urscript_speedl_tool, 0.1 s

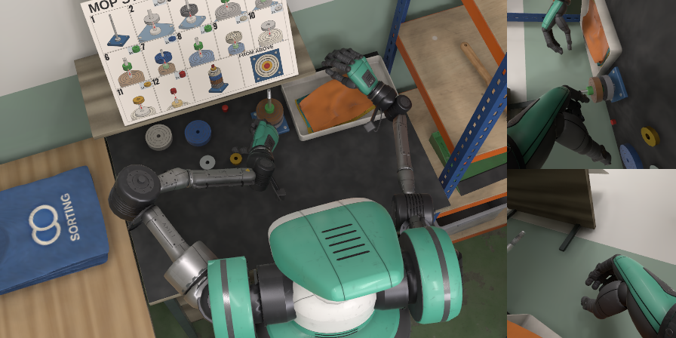R 146 1575 1011, -78 34 53, -24 -94 24, 20, tips 15 29 124, 21 64 125, 4 65 125, -12 64 122, -28 67 109. L -70 1597 814, -56 63 53, -68 1 -73, 68, tips 15 10 124, 15 -103 124, 6 -43 74, -10 -40 66, -22 -39 59. Base. Camera 1709, -4 91 41, 100 4 0

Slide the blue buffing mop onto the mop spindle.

speedl(in_tool([0.000, 0.000, 0.000, 0.00, 0.00, 0.00]), a=5) # right
rq_move(201) # right
set_thumb([0.000, 0.000, 0.000]) # right
set_index([0.000, 0.000, 0.000]) # right
set_middle([0.000, 0.000, 0.000]) # right
set_ring([0.000, 0.000, 0.000]) # right
set_little([0.000, 0.000, 0.000]) # right
speedl(in_tool([-0.031, 0.078, 0.080, -0.14, -0.05, -0.12]), a=5) # left
rq_move(75) # left
set_thumb([0.000, 0.000, 0.000]) # left
set_index([0.000, 0.000, 0.000]) # left
set_middle([0.000, 0.000, 0.000]) # left
set_ring([0.000, 0.000, 0.000]) # left
set_little([0.000, 0.000, 0.000]) # left
set_base([0.000, 0.000, 0.00])
